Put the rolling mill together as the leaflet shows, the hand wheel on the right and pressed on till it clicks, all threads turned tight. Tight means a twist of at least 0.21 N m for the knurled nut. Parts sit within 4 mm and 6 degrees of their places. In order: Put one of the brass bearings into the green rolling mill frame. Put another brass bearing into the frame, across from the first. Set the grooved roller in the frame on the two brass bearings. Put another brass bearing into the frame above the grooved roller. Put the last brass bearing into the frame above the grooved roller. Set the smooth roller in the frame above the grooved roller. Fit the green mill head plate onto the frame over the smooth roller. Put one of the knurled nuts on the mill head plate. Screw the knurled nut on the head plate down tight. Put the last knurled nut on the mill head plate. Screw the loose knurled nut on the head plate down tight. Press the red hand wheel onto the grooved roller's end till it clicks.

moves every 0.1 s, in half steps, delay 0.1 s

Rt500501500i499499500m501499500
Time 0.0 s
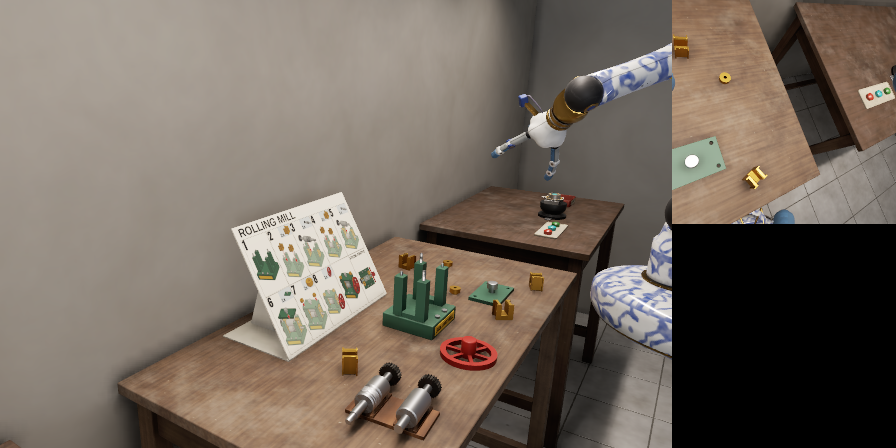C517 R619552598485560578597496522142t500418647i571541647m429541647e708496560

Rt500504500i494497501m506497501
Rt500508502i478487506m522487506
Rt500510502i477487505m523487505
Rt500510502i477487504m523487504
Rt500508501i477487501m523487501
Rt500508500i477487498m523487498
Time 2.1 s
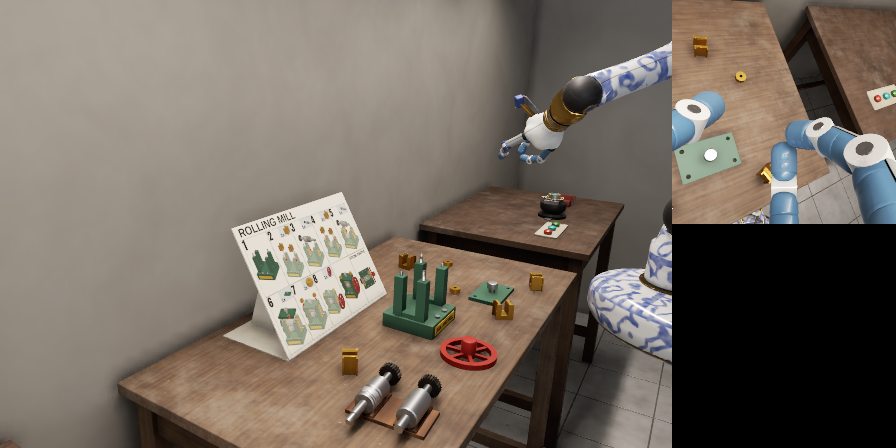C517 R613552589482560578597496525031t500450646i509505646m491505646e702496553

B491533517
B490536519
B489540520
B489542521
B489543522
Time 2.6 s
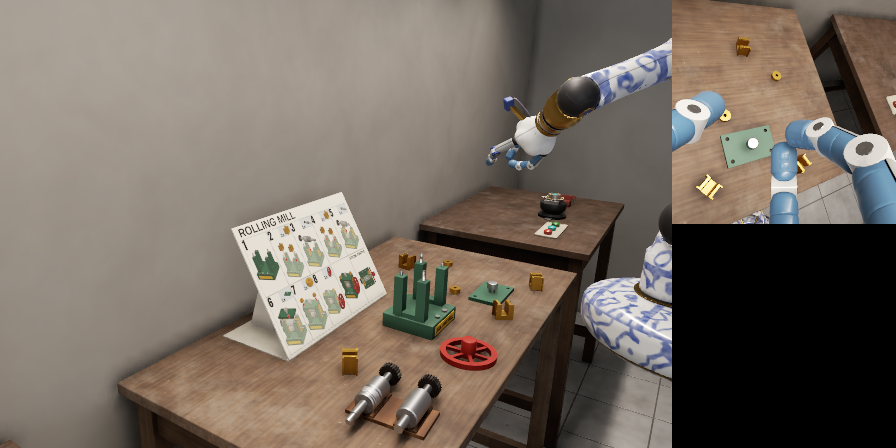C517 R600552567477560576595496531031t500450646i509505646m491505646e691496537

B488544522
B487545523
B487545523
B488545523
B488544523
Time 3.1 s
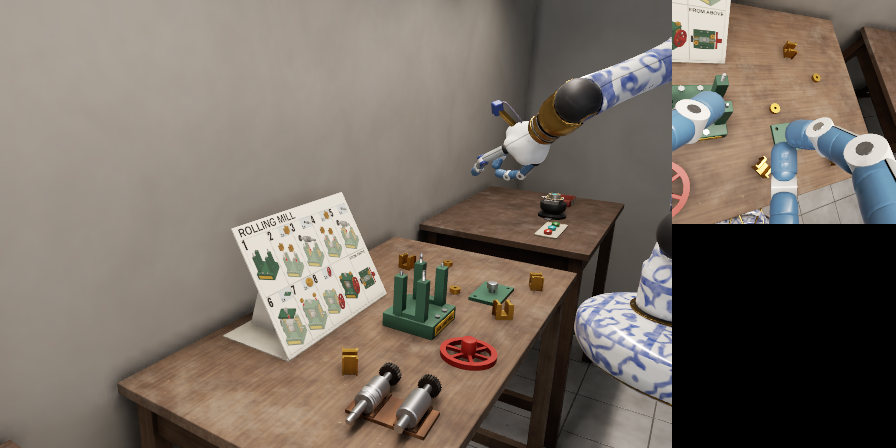C517 R584552537471560574592496539031t500450646i509505646m491505646e678496515

B488543522
B489541521
B490540520
B490537519
B491534517
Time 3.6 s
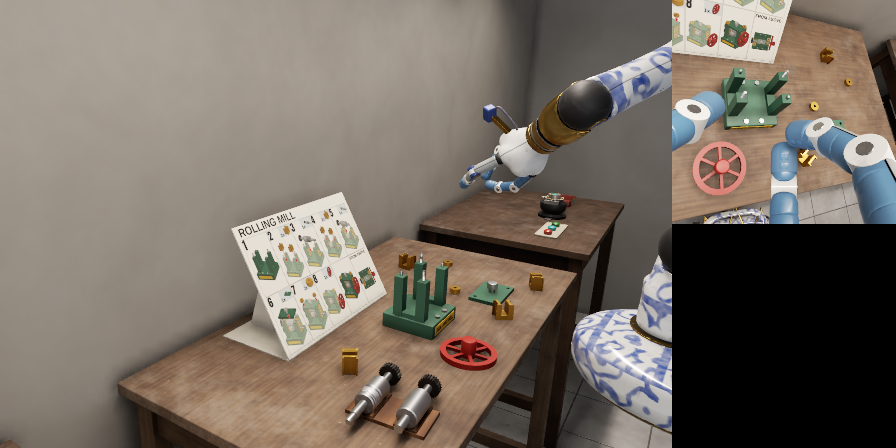C517 R572552508465560572589496546031t500450646i509505646m491505646e667496493

B492530515
B493527514
B494523512
B495519510
B496514507
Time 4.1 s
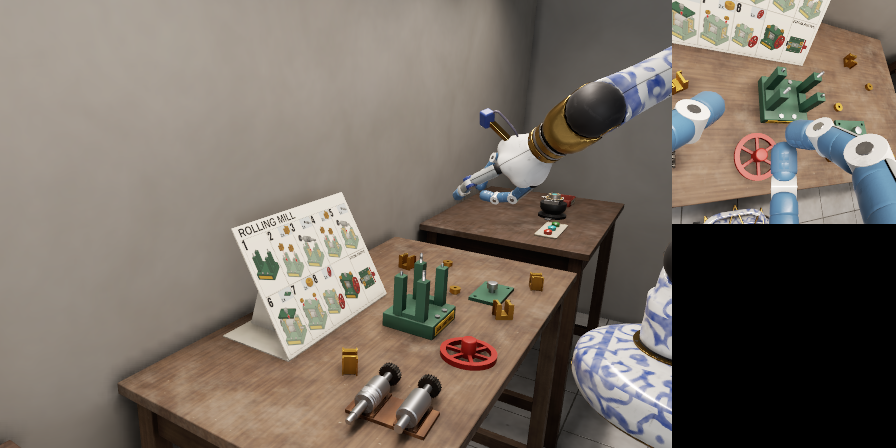C517 R565552487461560570586496551031t500450646i509505646m491505646e660496477

B497509505
B499505502
hold
hold
hold
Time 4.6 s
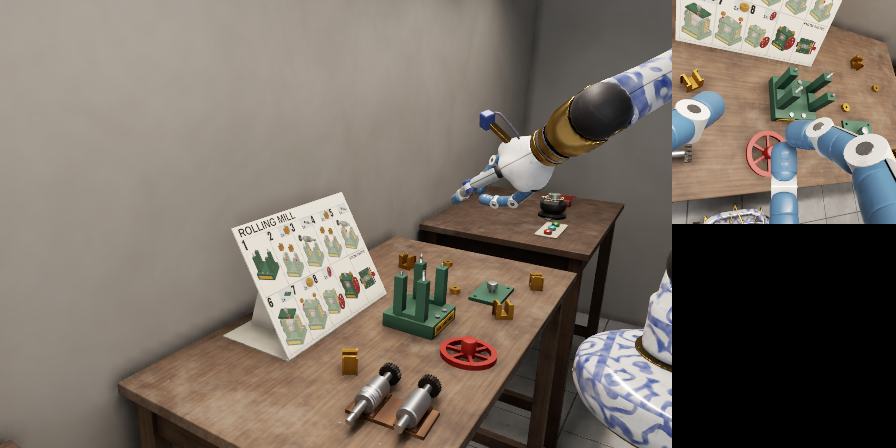C517 R563552481460560569585496552031t500450646i509505646m491505646e659496473

hold
hold
R493490529500498503500
R485482561501494507500
R488490587502490506500
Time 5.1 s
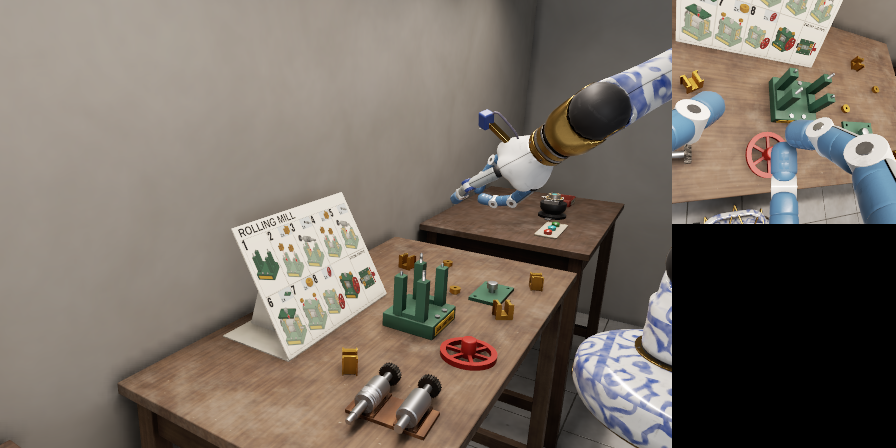C517 R562552483460560569585497553031t500450646i509505646m491505646e660496473

R495504598507486502500
R504524600512482495500
R513540598515478490500
R521554592514474486500
R524560586513472481500
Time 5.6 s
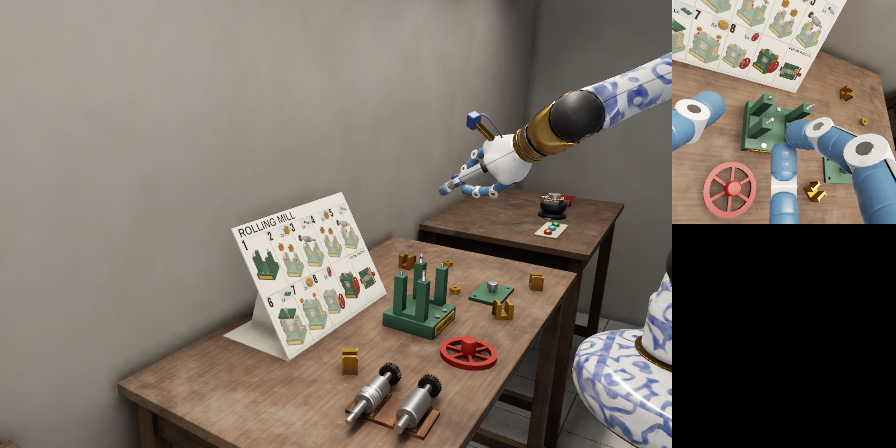C517 R562555508451556567577491563031t500449646i509505646m492505646e669497478

R527566581512472480500
R530568574508472478500e517504512
R531570570505470478500e512504511
R533572569502470477500
R535576567499470480500
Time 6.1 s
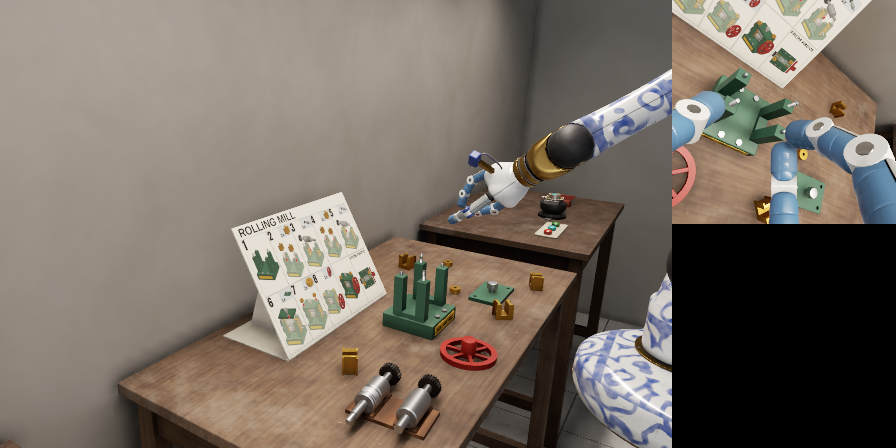C517 R569573529446560559555472579031t500449646i509505646m492505646e674498481

R535576565495470481500
R533568559491472486500
R529558554491476492500
R531560550489478493500
R537568555485476494500
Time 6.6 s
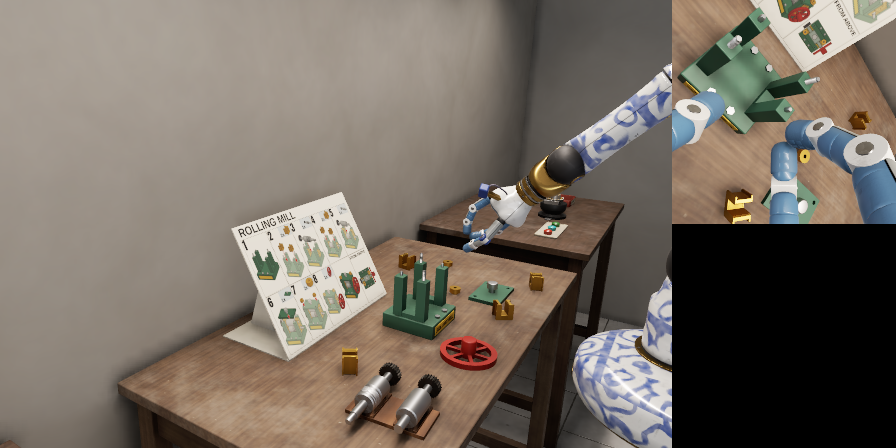C517 R577591545442570541528470591031t500449646i509505646m492505646e664497480

R542574561482474500500e308528525
R546574563479472506500
R555576561477474513500
R561574556480478519500
R567572551481482524500
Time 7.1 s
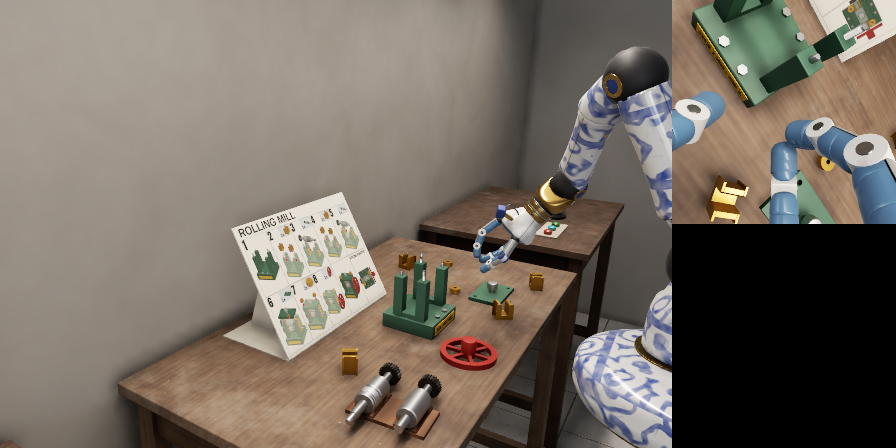C517 R589610559434574515506485599031t500449646i509505646m492505646e621507493

R577566543483486527500
R579558533486492524500
R563546521491496518500
R542534507495498509500
R518520500498500504500
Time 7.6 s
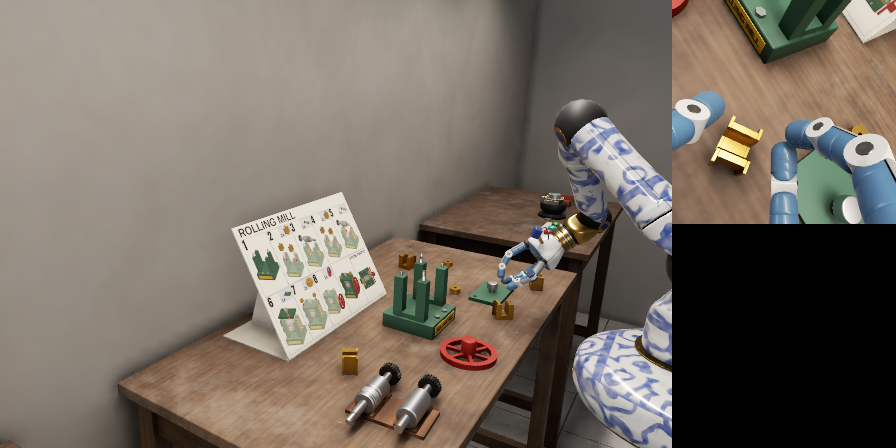C517 R607627569420560497496499600031t500449646i509505646m492505646e621529528

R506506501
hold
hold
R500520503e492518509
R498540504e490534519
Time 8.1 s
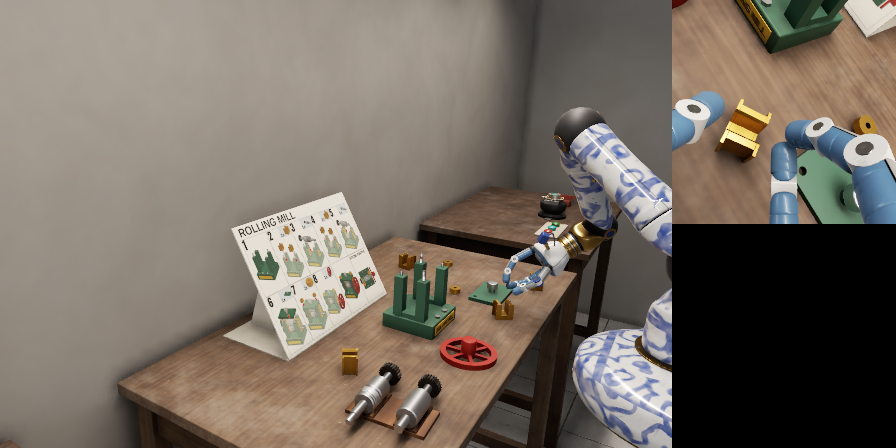C517 R610629569419559497496500600031t500449646i509505646m492505646e623532532

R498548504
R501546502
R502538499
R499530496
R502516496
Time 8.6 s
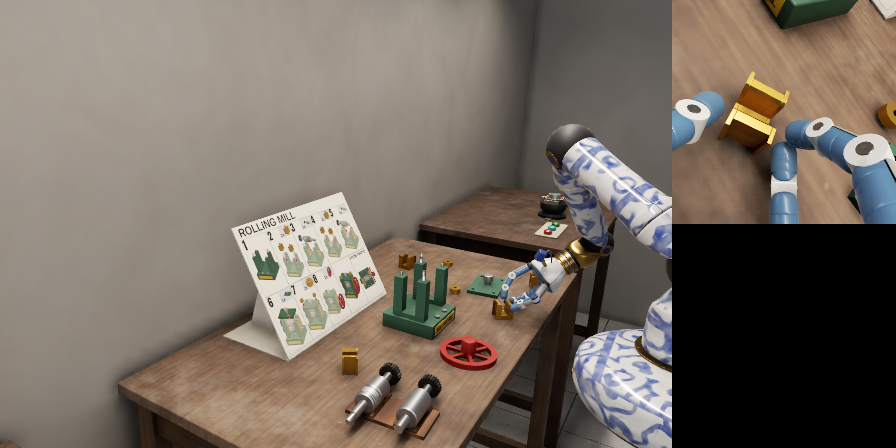C517 R609641570419559496496500600031t500449646i509505646m492505646e622541537

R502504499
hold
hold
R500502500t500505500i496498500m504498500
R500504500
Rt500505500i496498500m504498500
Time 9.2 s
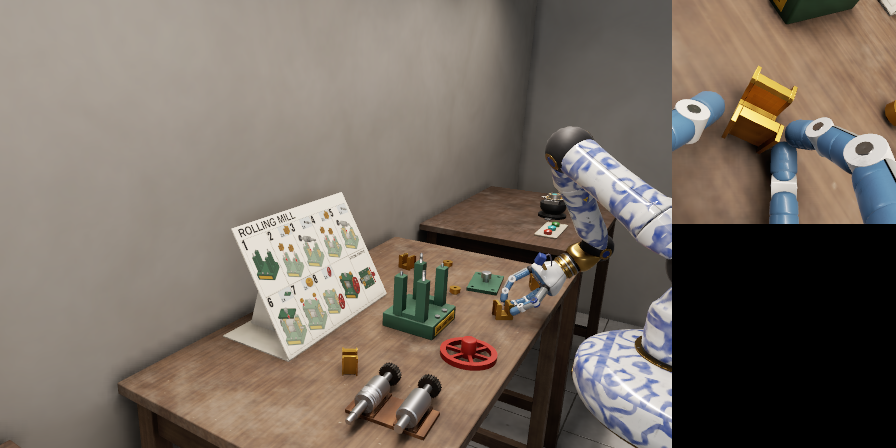C517 R609642569419559497496500600030t500450646i508505647m492505647e621542538

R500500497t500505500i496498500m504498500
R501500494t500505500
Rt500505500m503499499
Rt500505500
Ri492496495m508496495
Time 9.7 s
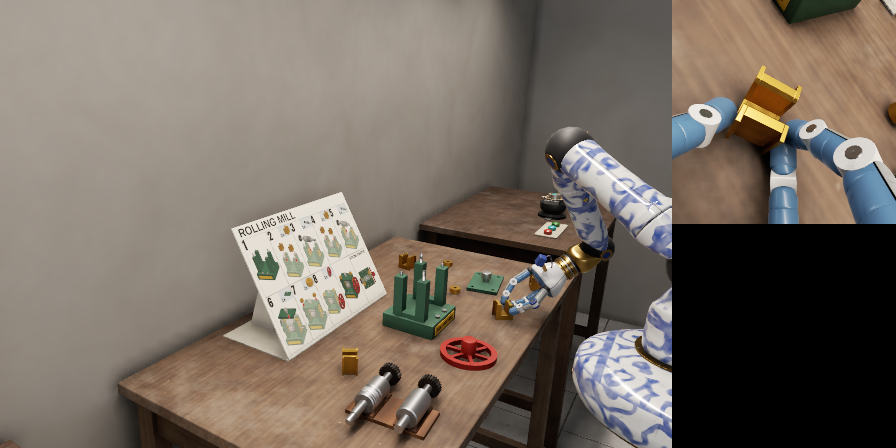C517 R610643569419559497496500600021t500458647i507503648m493503648e621542538

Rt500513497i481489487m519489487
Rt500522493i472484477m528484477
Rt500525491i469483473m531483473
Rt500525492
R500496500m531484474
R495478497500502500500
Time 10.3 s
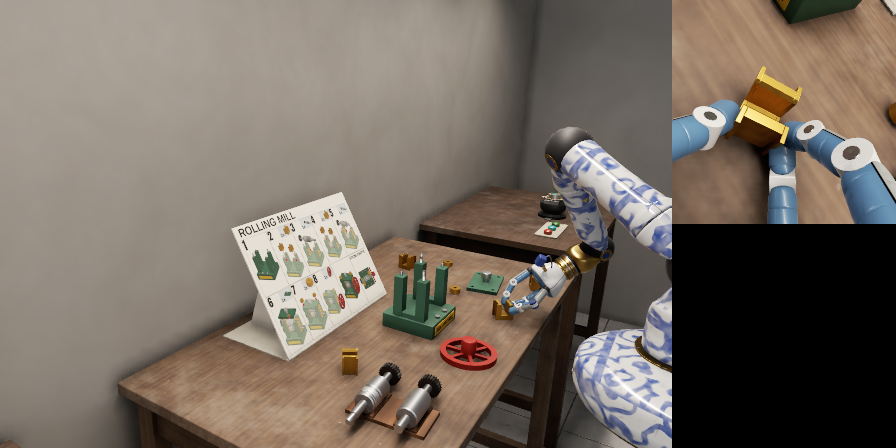C517 R609643569419559497496500600017t500461646i505502647m495502647e621542538

R484458493500504500500
R460438483500508497500e478440445
R440426474500512497500e471424420
R431418469499518498500
R432416470499522498500
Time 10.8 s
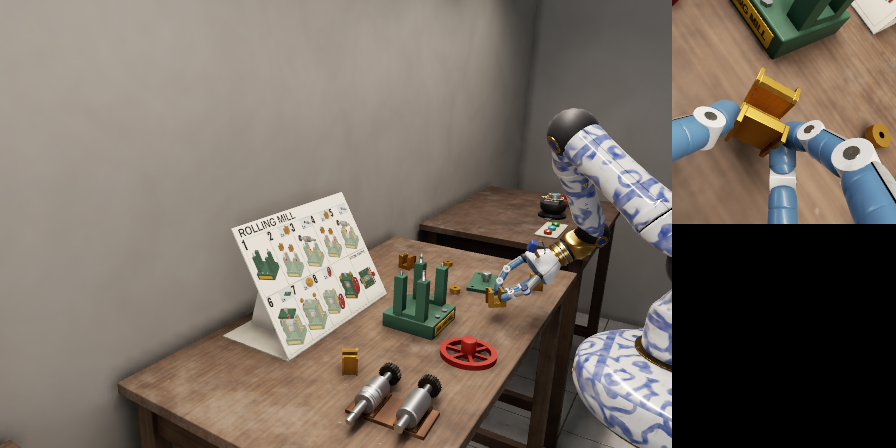C517 R602631566420560502502500600017t500461646i505502647m495502647e617530527

R433414472500522500500
R433414472498522501500
R435412471498524501500
R435412471498524501500
R433414469500524500500
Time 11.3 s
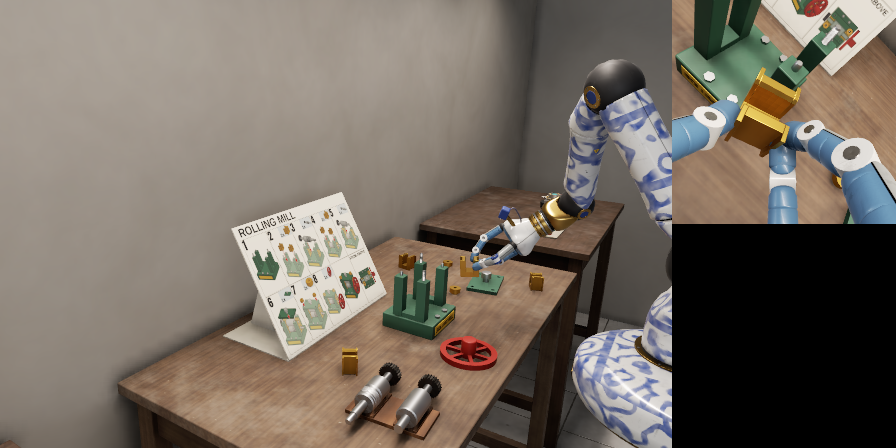C517 R584609559423561519523500597017t500461646i505502647m495502647e623507497

R429418470501524502500
R421428467500524503500
R414446464500522503500
R414490464500520503500
R424536467501518502500
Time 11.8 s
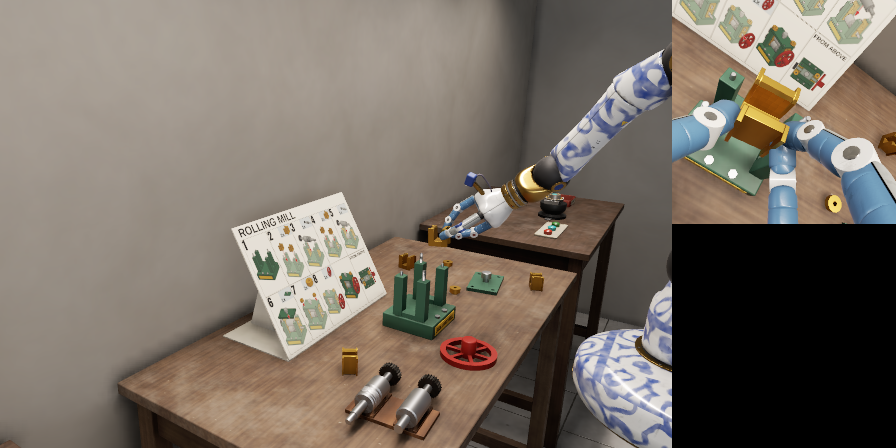C517 R564590551428560535544501590017t500461646i505502647m495502647e643497479

R447558479501512502500e401524477
R474556490503506503500e411526480
R493534498e447518489
R500512503e480508498
Re497502500
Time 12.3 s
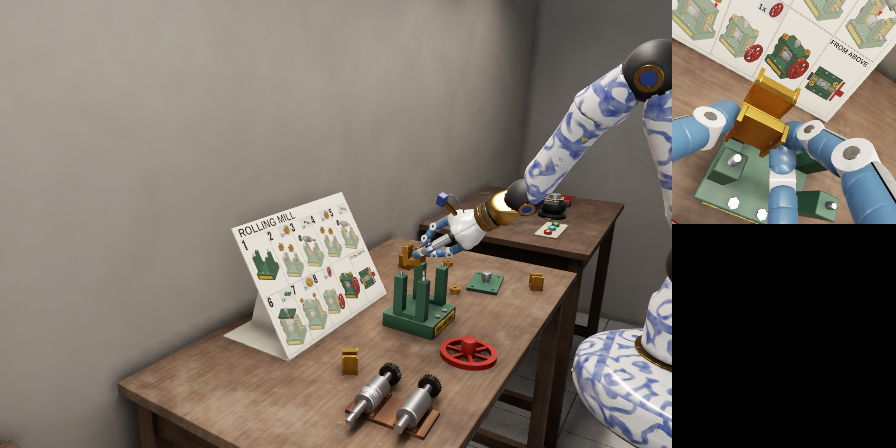C517 R552601546431559542553501585017t500461646i505502647m495502647e625502475

hold
R500502500501502502500
R502518499504504505500
R502534499506504508500
R502540499505502506500
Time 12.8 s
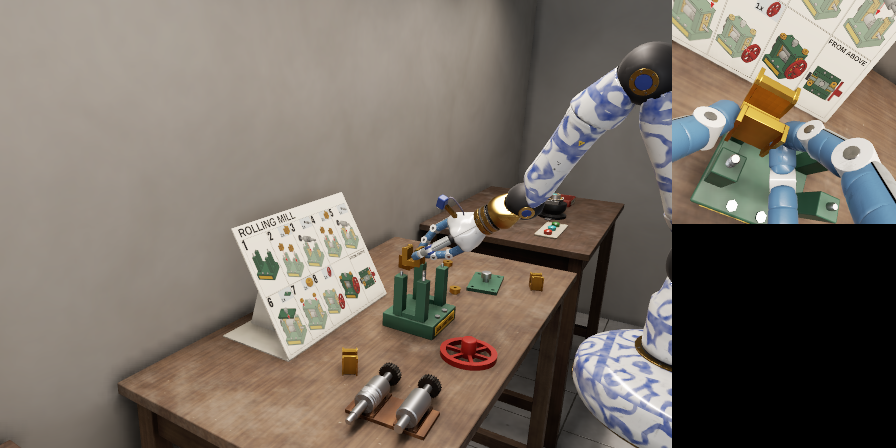C517 R552602546431557544554501584017t500461646i505502647m495502647e621504474

R503536500503502503500
R503528500
R502520499
R502512499
hold
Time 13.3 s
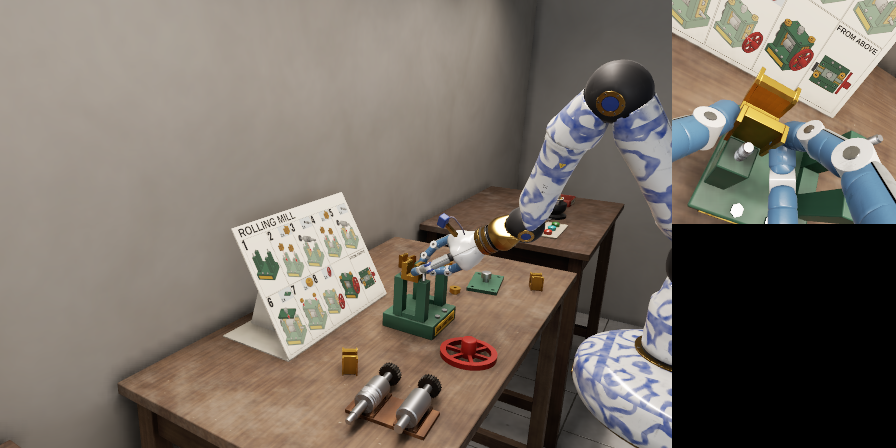C517 R552611546430554546555500584017t500461646i505502647m495502647e610510473

hold
hold
R501520502e479514509
R501544502e456532513
R501556502
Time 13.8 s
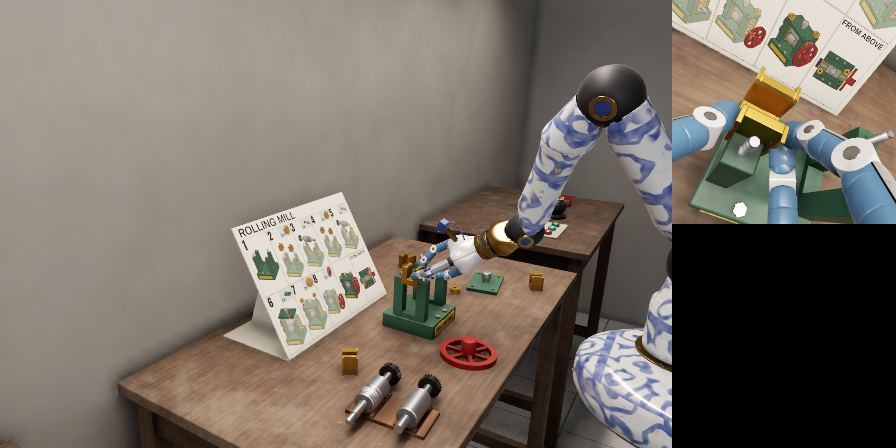C517 R552614546429554546555500584017t500460646i505501647m495501647e608511474

R503554503
R504552502498500501500
R504550502
R503540503
R503528503
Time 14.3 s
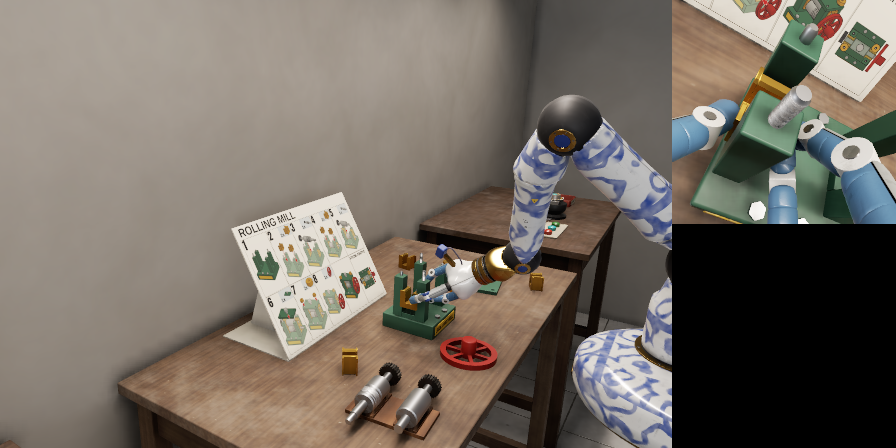C517 R552628546429554545555501584017t500460646i505501647m496501647e594523476

R504514502
hold
hold
Rt500502499i484493488m515493489
Rt500481499i505505500m494505500
Rt500479499
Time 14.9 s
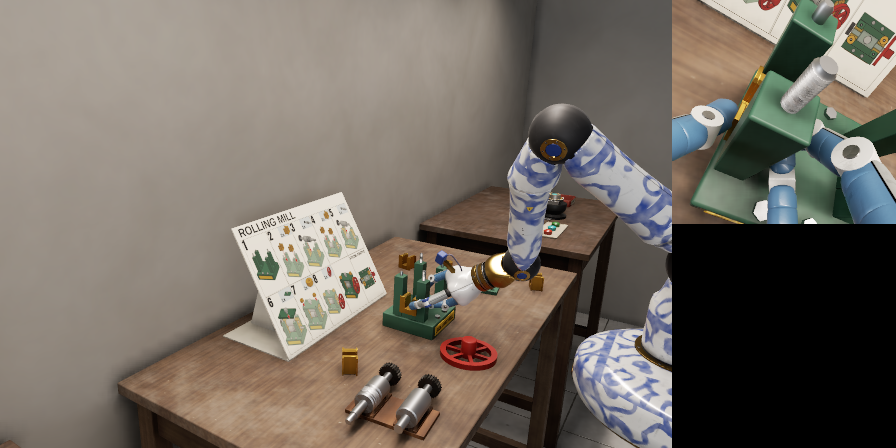C517 R552631546429554546555501584019t500458646i506500647m495500647e591527477

R500500500t500478498
Rt500497500i502503500
Rt500508501
Rt500512502
hold
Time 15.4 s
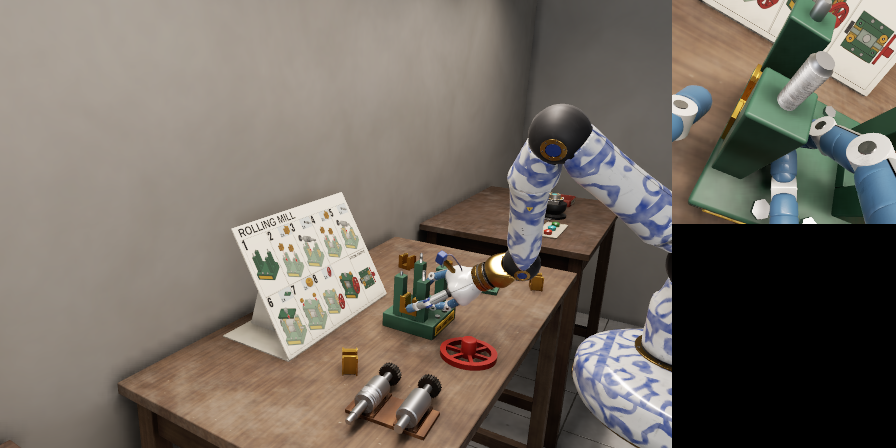C517 R552631547429554546555501584037t500444646i510506647m490506647e591527477

hold
hold
hold
R503468503
R502432506
R504404505
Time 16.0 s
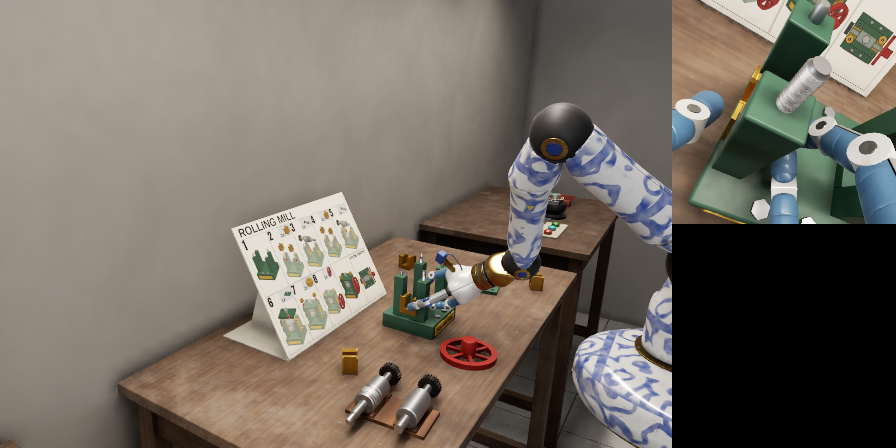C517 R552629547429554546555501584034t500449647i510506647m490506647e593525477

R501396507
R503400532
R503410560500502500500
R507430585499504498500
R507450597499504498500
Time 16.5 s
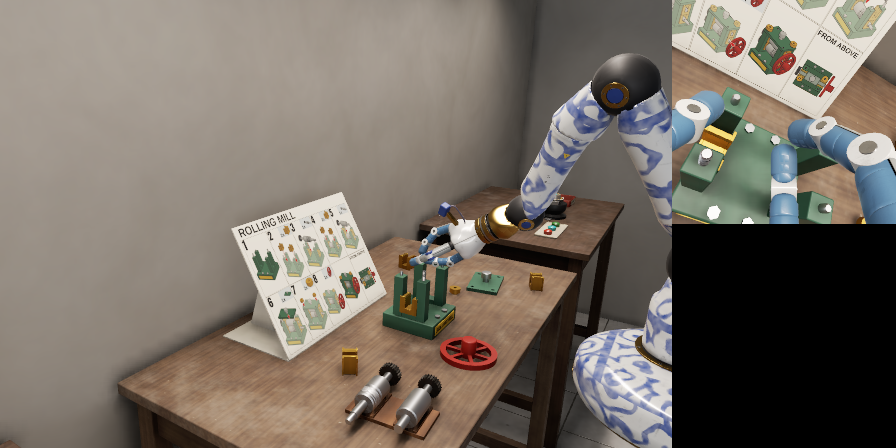C517 R553604554430554546555501583034t500449647i510506647m490506647e616506477

R509472606499504498500
R509490609499506498500
R510506610499506498500
R509516609500506500500
R508526607500506500500
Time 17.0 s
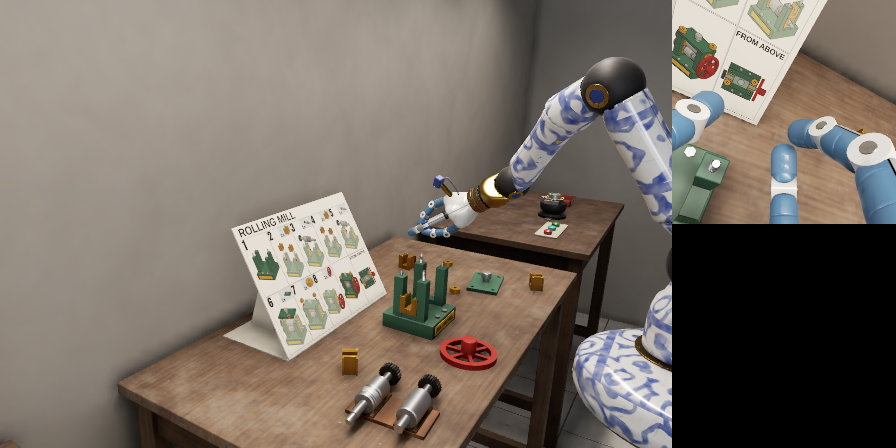C517 R556597582433556548559501581034t500449647i510506647m490506647e615510491

R508532607500506497500
R509538606500506497500
R508540605500506500500
R508542602500506500500
R508546602500506500500
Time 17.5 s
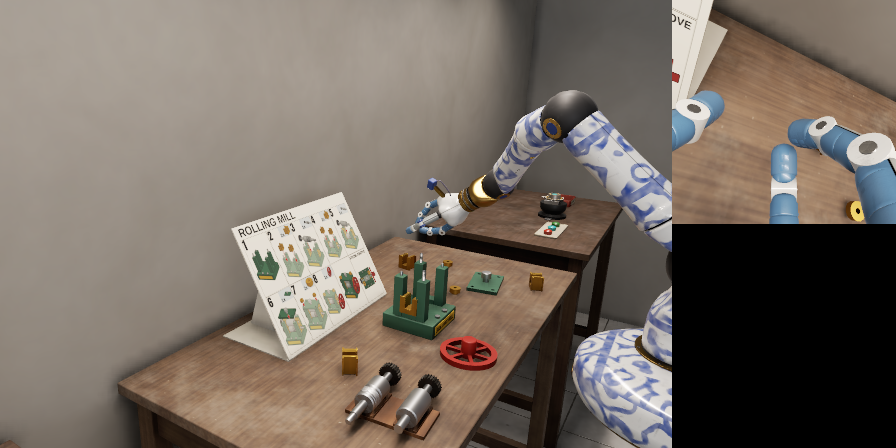C517 R558606610436558551563500578034t500449647i510506647m490506647e607525511

R507548600
R507552597500504500500
R508558595500504500500
R507560587501504502500
R505560566501504502500e510590546
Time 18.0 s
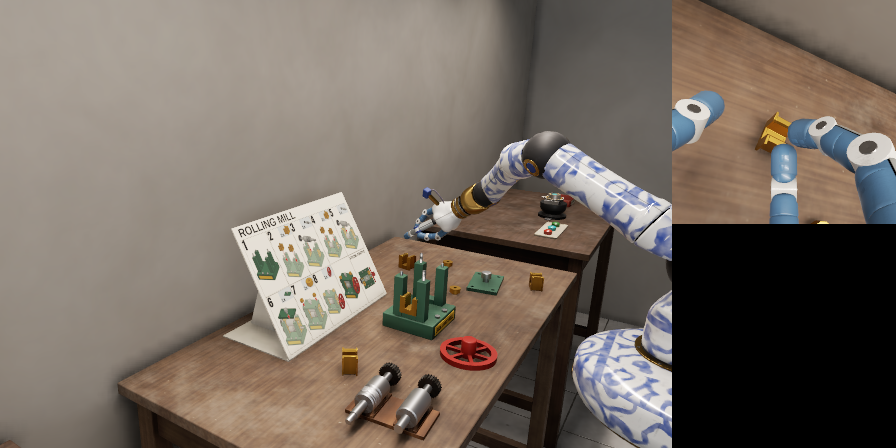C517 R561619637439560553566500575034t500449647i510506647m490506647e607546531

R502552540e506570529
R497532515e504536515
R498512504
hold
hold
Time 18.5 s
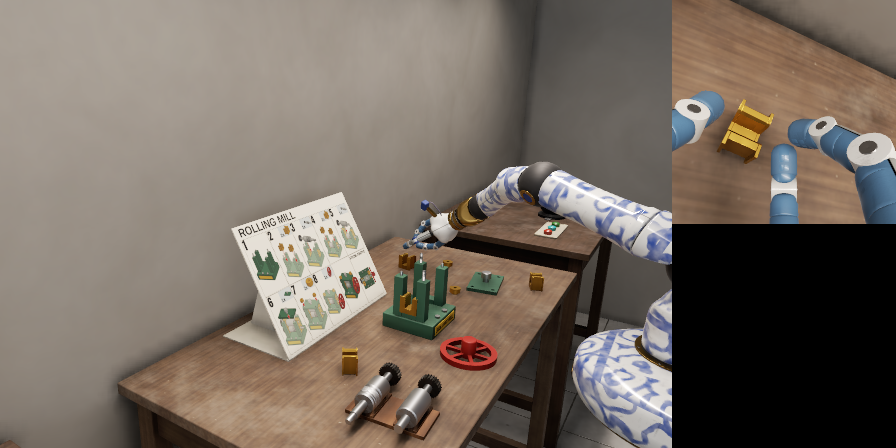C517 R562629647440559554567500574034t500449647i510506647m490506647e610561539

hold
hold
R497498500
hold
hold
hold
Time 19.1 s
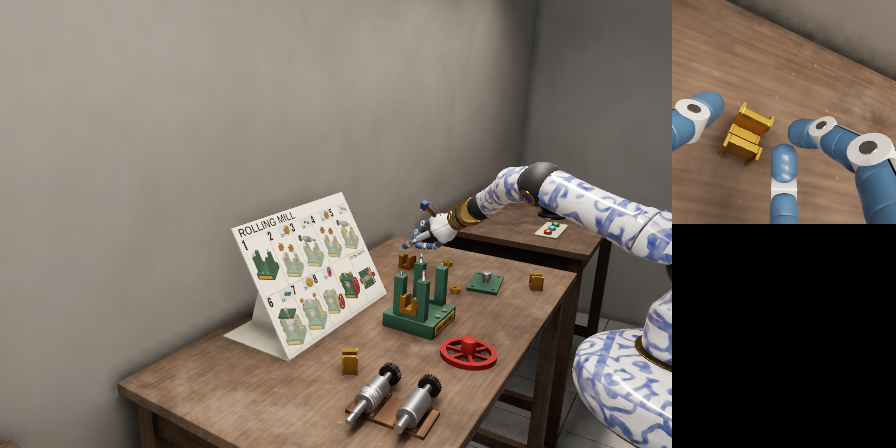C517 R562629647440559554567500574034t500449647i510506647m490506647e610561539

R503518500
R507538502502502499500
R507548502
R504548502
R500540500
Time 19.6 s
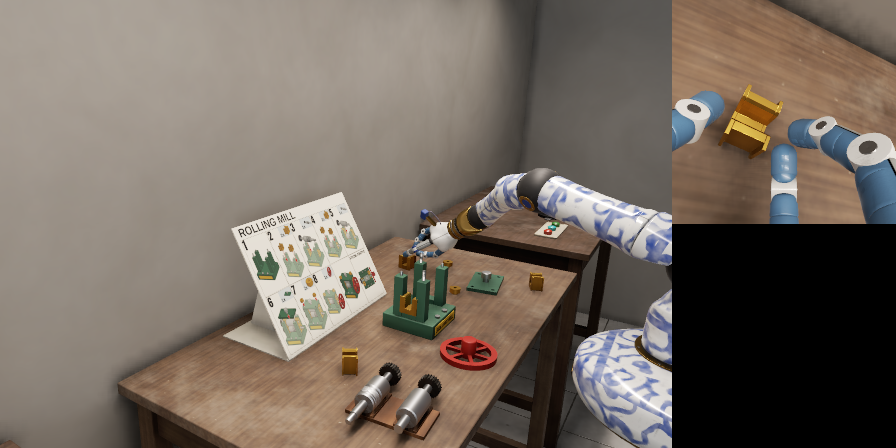C517 R562637648441559555568499574034t500449647i510506647m490506647e610564540

R500530497
R497514497
hold
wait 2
R502500499t500505500i496497500m505497500
R502502499
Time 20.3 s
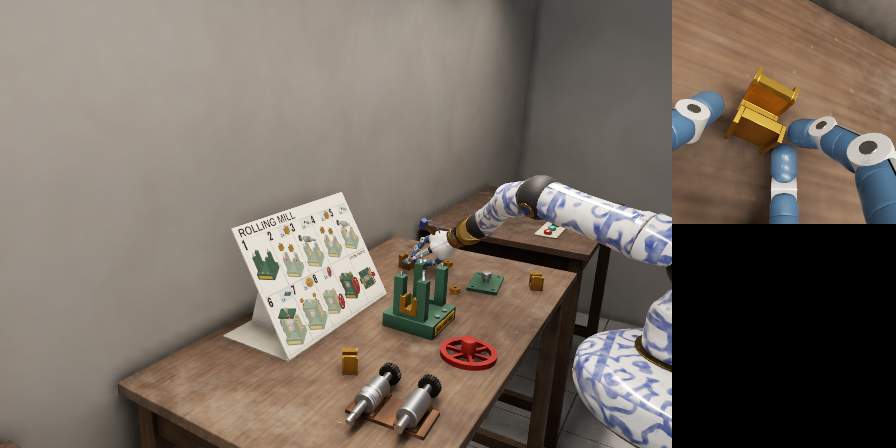C517 R562642647441559555568499573034t500449647i510506647m490506647e610569541

Rt500505500i496497500m505497500
R499500498t500505500i496498500m504498500
Rt500505500m503498499
R499500498t500505500
R499500498t500505500
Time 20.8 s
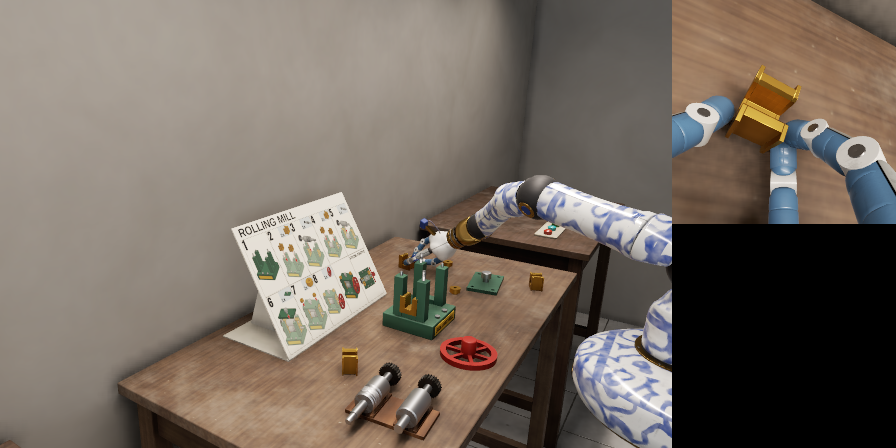C517 R562642647441559555568499573023t500457647i507503648m493503648e610568541

Rt500501500i496498498m504498498
Rt500510498i485492491m515492491
Rt500519494i475486481m525486481
Rt500526491i470483473m531483473
Rt500524492i470484474m530484474
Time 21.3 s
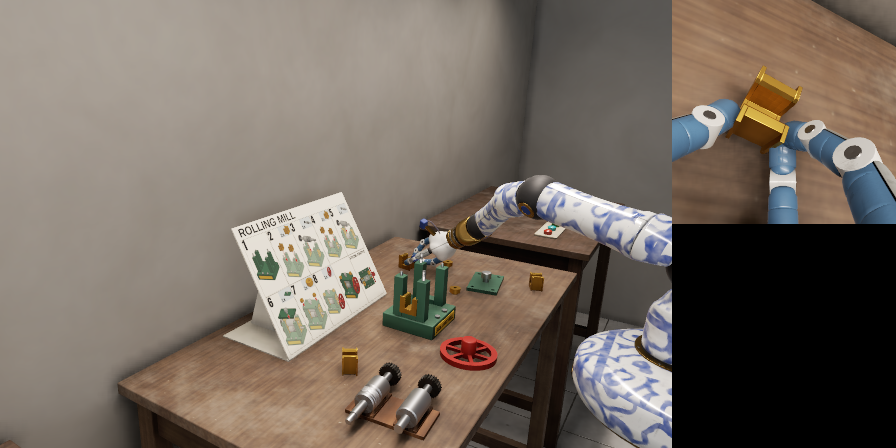C517 R562642647441559555568499573018t500460646i505502647m495502647e610568541

Rt500525492i470484474m531483474
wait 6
R502476493
R502452483
R501432458500498500500e482422466
R504426432498496501500e477406449
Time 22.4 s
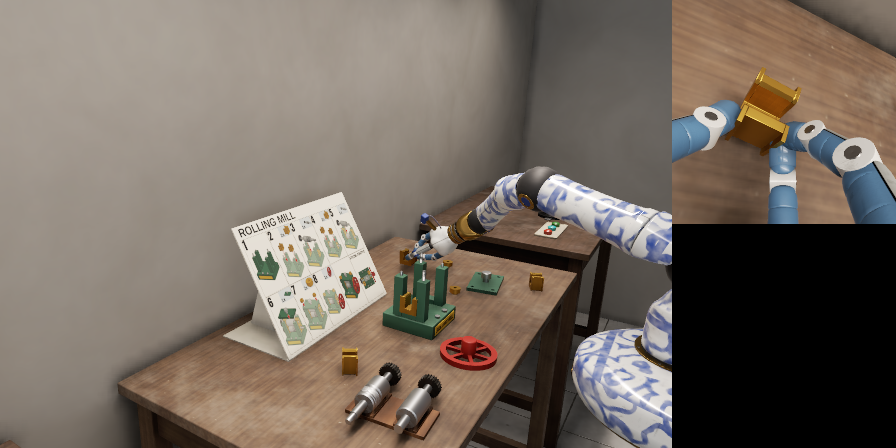C517 R562636645441559555568499574017t500461646i505502647m495502647e609563539

R506424415498494501500
R506426410500494500500
R504432407499492498500
R504436404497492500500
R505438402497492500500
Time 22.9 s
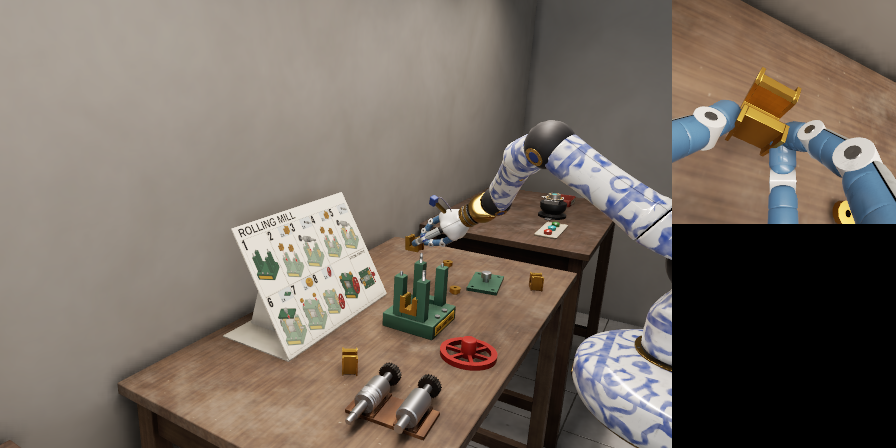C517 R564618622438559552564499577017t500461646i505502647m495502647e606538523

R506440400497492500500
R504442398497492500500
R504446398498492501500
R506450397500492500500
R506456394499492498500
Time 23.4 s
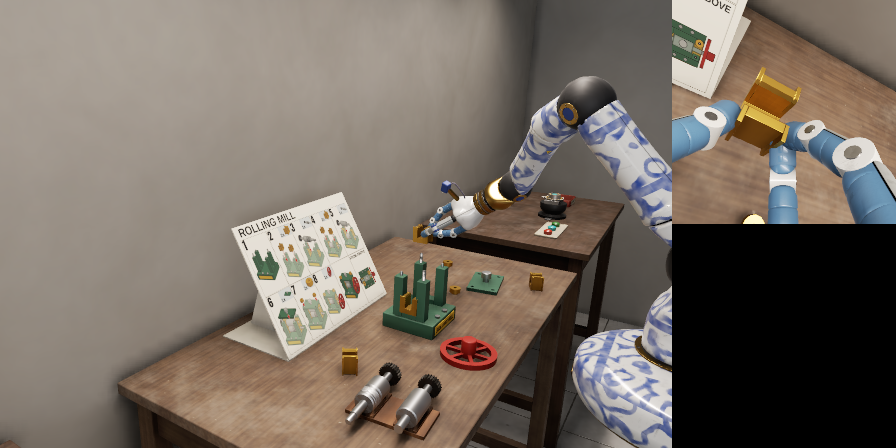C517 R565603595434558548559500581017t500461646i505502647m495502647e613516505

R507464391497494500500e553446428
R506478394497494500500e552456437
R504502417
R503522446
R501520476500498500500
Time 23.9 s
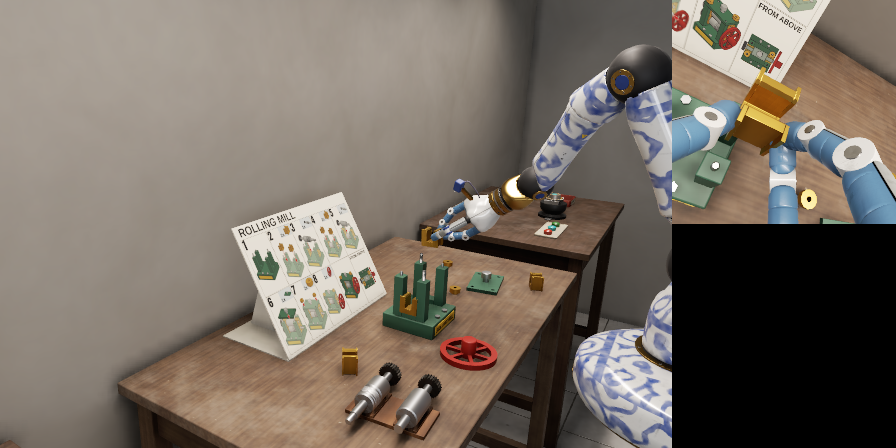C517 R566599570433559544555501583017t500461646i505502647m495502647e625504488

hold
R502500499
hold
R500502500498500501500
R500518497502500506500
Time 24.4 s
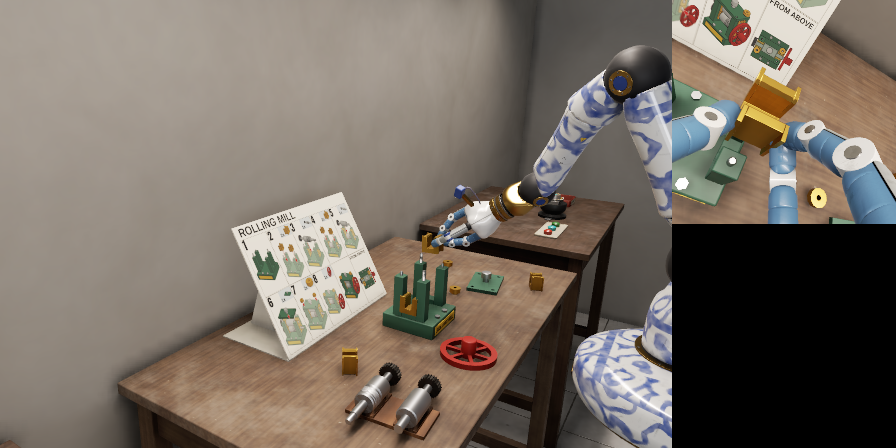C517 R566601568432559544555500584017t500461646i505502647m495502647e624504487

R502534496505500509500
R503540497
R503536500
R503526500501500502500
R502520499
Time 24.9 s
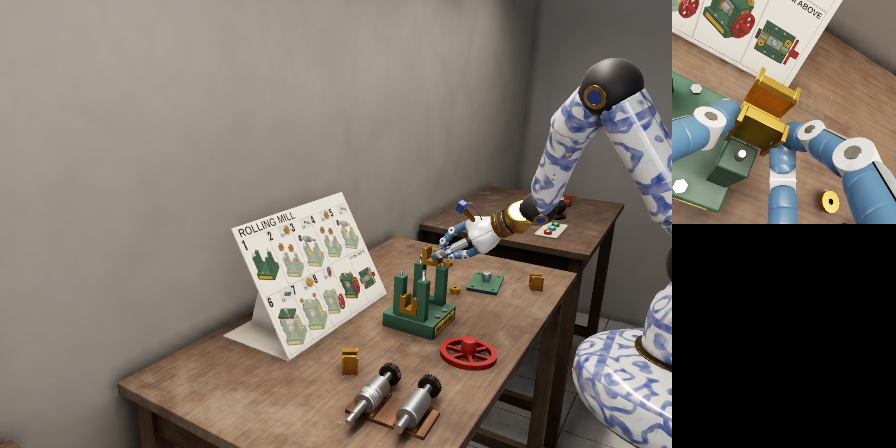C517 R566609568430556545555501584017t500461646i505502647m495502647e615509490

hold
hold
hold
R500488500
R500480500
